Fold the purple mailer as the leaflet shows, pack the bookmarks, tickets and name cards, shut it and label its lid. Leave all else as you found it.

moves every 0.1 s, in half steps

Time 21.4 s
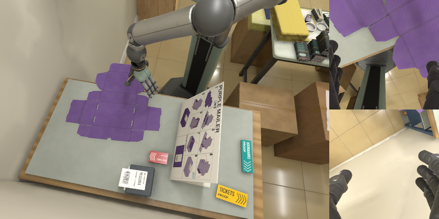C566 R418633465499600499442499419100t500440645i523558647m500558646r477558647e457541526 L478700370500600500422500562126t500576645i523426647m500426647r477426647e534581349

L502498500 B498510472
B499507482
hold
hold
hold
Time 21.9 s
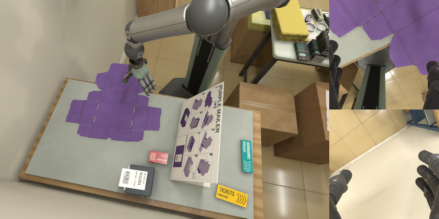C566 R420633470499600499438499421100t500440645i523558647m500558646r477558647e463541531 L476700372500600500425500566126t500576645i523426647m500426647r477426647e531581349

hold
hold
hold
hold
hold
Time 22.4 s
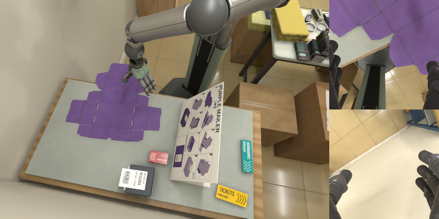C566 R420633470499600499438499421100t500440645i523558647m500558646r477558647e464541531 L476700372500600500425500566126t500576645i523426647m500426647r477426647e531581349

hold
hold
hold
hold
R504500501498496500500
R502506500498492500500
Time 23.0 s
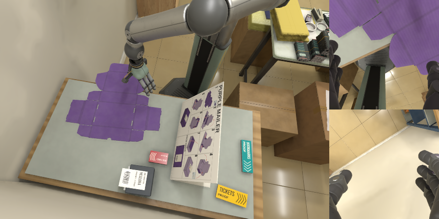C566 R420634470499600498439498421100t500440645i523558647m500558646r477558647e464541531 L476700372500600500425500566126t500576645i523426647m500426647r477426647e531581349

R502510500498490499500
R500512500496486499500
R500516498494480499500e495508503
R500520498491476498500e495510503
R501522498491474498500e491514506
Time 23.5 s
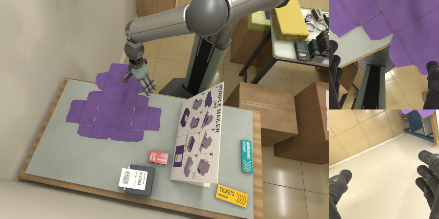C566 R419638470501600495451496413100t500440645i523558647m500558646r477558647e463544532 L476700372500600500425500566126t500576645i523426647m500426647r477426647e531581349

R501526496490472500500e490518509
R499530494488468501500e490520511
R501534496486464501500e490522511
R501536494484462504500
R502540493485458506500
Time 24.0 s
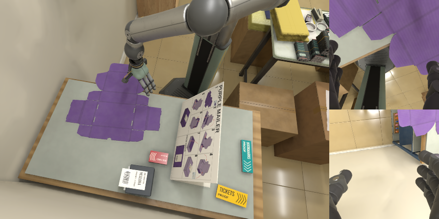C566 R418648468505598483482484403100t500440645i523558647m500558646r477558647e461549536 L476700372500600500425500566126t500576645i523426647m500426647r477426647e531581349

R502542491483456506500
R503544489481456507500
R505546488480454511500
R507548488481452513500
R509548487479450515500e486538512
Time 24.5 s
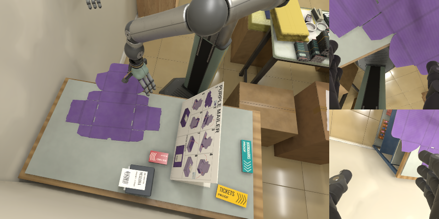C566 R419661465508595468526467409100t500440645i523558647m500558646r477558647e459556539 L476700372500600500425500566126t500576645i523426647m500426647r477426647e531581349

R511550485478450518500e487544514
R510550483476450520500e486544510
R512550483477450522500e485540506
R516552482478450526500e488538509
R518550481479450530500e487542507
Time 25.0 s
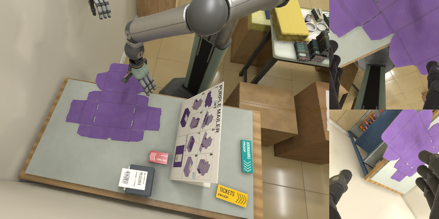C566 R421675459509588453571461441100t500440645i523558647m500558646r477558647e456567543 L476700372500600500425500566126t500576645i523426647m500426647r477426647e531581349

R520550483479450532500e487542505
R520550483477452532500e486542503
R522550482480454534500e489542505
R522546482480456538500e487542499
R527546483481456540500e487540497
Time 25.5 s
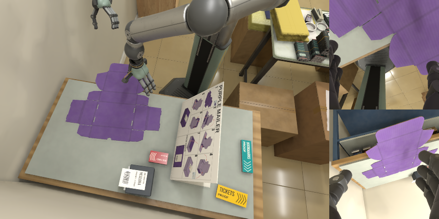C566 R426689454507580440597481486100t500440645i523558647m500558646r477558647e453578544 L476700372500600500425500566126t500576645i523426647m500426647r477426647e531581349

R527544485483458539500e487538497
R527542485485458539500e486540495
R528540487487460540500e489538497
R528538489488462542500e488536493
R529536491488464542500e487534491
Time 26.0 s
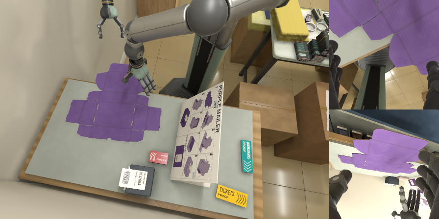C566 R433701450504573432595519525100t500440645i523558647m500558646r477558647e450588543 L476700372500600500425500566126t500576645i523426647m500426647r477426647e531581349

R529536493492466541500e490536494
R527532493494468541500
R528528495493468539500
R529528499495470538500
R527526500497472538500
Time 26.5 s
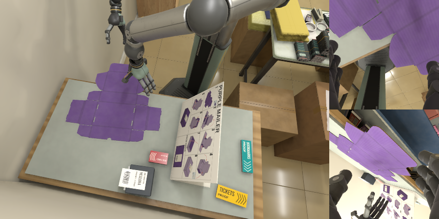C566 R440710448500569427569552549100t500440645i523558647m500558646r477558647e447595541 L476700372500600500425500566126t500576645i523426647m500426647r477426647e531581349

R525522500498474535500
R523522501498476533500
R519518502497476532500
R521516503499478529500
R519514503500482527500
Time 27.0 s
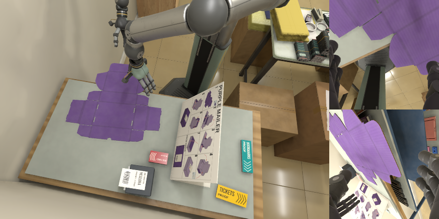C566 R445716448497567426540569561100t500440645i523558647m500558646r477558647e445601538 L476700372500600500425500566126t500576645i523426647m500426647r477426647e531581349

R517512504502484524500
R516510504501484522500
R514508505500486518500
R511508503500488516500
R509506502501490514500
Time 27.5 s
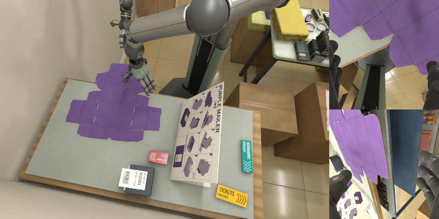C566 R449720449494567426514574566100t500440645i523558647m500558646r477558647e444604537 L476700372500600500425500566126t500576645i523426647m500426647r477426647e531581349

R507502502500494510500
R507500502499496506500
hold
R504500501500498502500
hold
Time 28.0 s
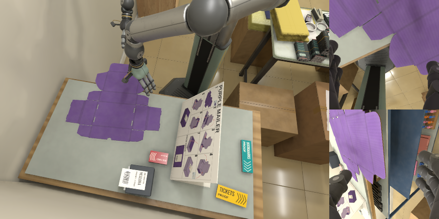C566 R449720450493567426507575566100t500440645i523558647m500558646r477558647e444605537 L476700372500600500425500566126t500576645i523426647m500426647r477426647e531581349

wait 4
R500498502
hold
hold
hold
R497550472t500504500i500497500m500496500r500497500 L513498476499482506500t500496500i500504500m500504500r500504500
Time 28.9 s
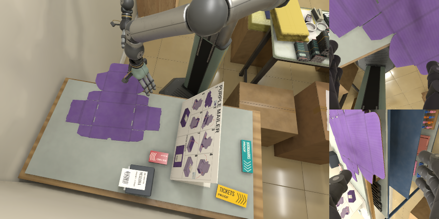C566 R449720450493567426507574566100t500440645i523558647m500558646r477558647e444604537 L476700372500600500425500566126t500576645i523426647m500426647r477426647e531581349

R493594446t500507500i500494500m500493500r500493500 L522500455500466510500t500493500i500507500m500507500r500507500
R494576434t500510500i500491500m500490500r500490500 L525502444501460512500t500490500i500510500m500510500r500510500
R494534435502502500500t500510500i500489500m500489500r500489500 L524504447499460515500t500489500i500510500m500510500r500510500
R496508441t500508500i500489500m500488500r500488500 L524504455499460515500t500491500i500510500m500510500r500510500
R498498451t500506500i500489500m500489500r500489500 L525504459499458513500t500492500i500510500m500510500r500510500
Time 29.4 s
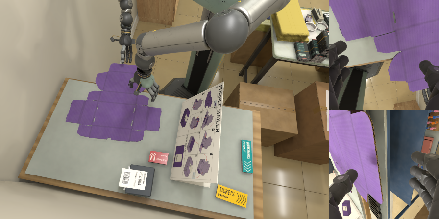C566 R447736434493567426507574567077t500451645i523546647m500545646r477545647e440622525 L481701359489599498407490535106t500563645i523439647m500439647r477439647e544583336

R501496471t500505500i500495500m500495500r500495500 L521506462499458513500t500494500i500511500m500511500r500511500
Rt500506500i500495500m500496500r500496500 L520508462499460513500t500494500i500511500m500511500r500511500
Rt500497500i500499500m500499500r500499500 L518510463501460512500t500493500i500511500m500511500r500511500
Rt500501500i500497500m500496500r500496500 L516512465501460514500t500493499i500511500m500511500r500511500
Ri500499500m500499500r500499500 L517514469499460515500t500492499i500511500m500511500r500511500
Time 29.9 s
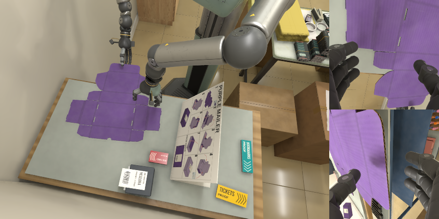C566 R446736430493567426507574567067t500454645i523539647m500538646r477539647e439623523 L485704348479597492402479497081t500554646i523455647m500455647r477455647e554588327

Rt500504500 L516514473499460513500t500491500i500512500m500512500r500512500e519520487
Rt500504500 L513514478499460513500t500490500i500512500m500512500r500512500e513516493
Rt500505500 L512516481499460513500t500490500i500506500m500506500r500506500
Rt500501500i500499500r500499500 L511518485501460512500t500490500i500505500m500505500r500505500
Rt500504500i500497500m500498500r500498500 L507516486499458513500t500490500i500504500m500504500r500504500
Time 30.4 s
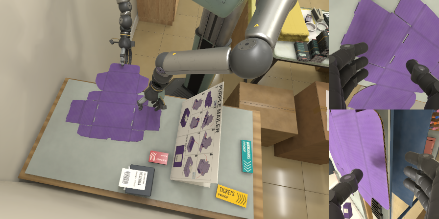C566 R446736430493567426507574567062t500458645i523539647m500538646r477538647e439623523 L488708342472594482414467462056t500542645i523468647m500468647r477468647e559594325

Rt500502500i500499500m500501500r500501500 L508518490499458513500t500489500
Rt500504500i500498500m500499500r500499500 L507520494499462513500t500497499i500503499m500503499r500503499
Rt500501500i500501500m500501500r500501500 L505522497500472510500t500488497i500508498m500508498r500508498
L504526499499484506500t500498500i500501500m500501500r500501500
L502534501
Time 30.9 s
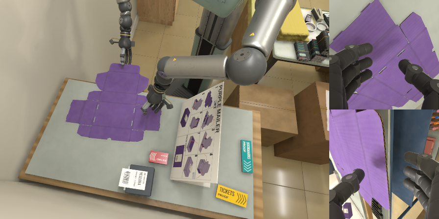C566 R446736430493567426507574567059t500461645i523537647m500537646r477537647e439623523 L489715340470591473432460439037t500530644i523475646m500475646r477475646e559602325

R502498500 L502542501t500500501i500497501m500497501r500497501
L504546499500500500500
L504544501t500498500
L502528501i500499500m500499500r500499500
hold
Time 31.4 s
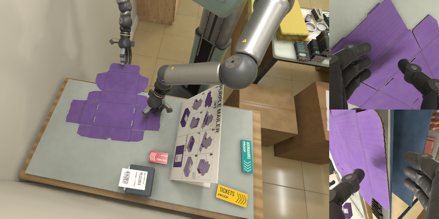C566 R446736430493567426507574567059t500461645i523538647m500538646r477538647e439623523 L489726340470591472432460438040t500530645i523473647m500473647r477473647e558610327

hold
hold
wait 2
L504496499
Le496492501
L504498501
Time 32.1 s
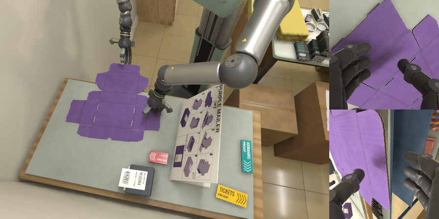C566 R446736430493567426507574567059t500461645i523538647m500538646r477538647e439623523 L489725340470591472432459439040t500530645i523472647m500472647r477472647e558609327

hold
hold
R505498478 L506514501e508522500
R508500457 L508530500e516542500
R510500448 L508532500
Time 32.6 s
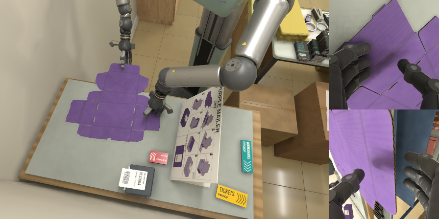C566 R447736424493567426507574567059t500461645i523538647m500538646r477538647e439625521 L490730341470591473432460438040t500530645i523472647m500472647r477472647e559613327

R509500452 L504522499
R505500472 L504514499
hold
L501510498i500497501m500497501
Li500496501m500496501r500497501
Li500495502r500496502
